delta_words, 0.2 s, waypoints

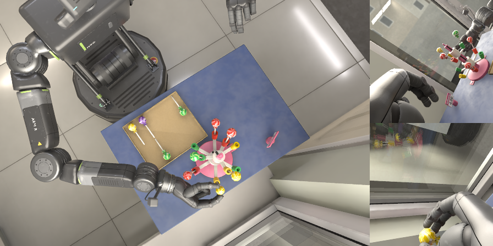R 91 972 -51, 95 -20 24, 31 56 -77, 20, tips 15 29 124, 23 64 125, 6 64 125, -10 43 56, -22 41 51. L 146 838 429, 25 87 -42, 8 41 91, 33, tips 15 -23 124, 24 -71 126, 6 -71 125, -10 -40 66, -21 -39 60. Camera 1899, -1 99 16, 100 1 0

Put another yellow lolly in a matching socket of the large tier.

R right 0 tipaway 0 close 15t501512497i500495499m500492497r500500500l500500500 L open 1t500500500i500500500m500500500r500499499l500500500
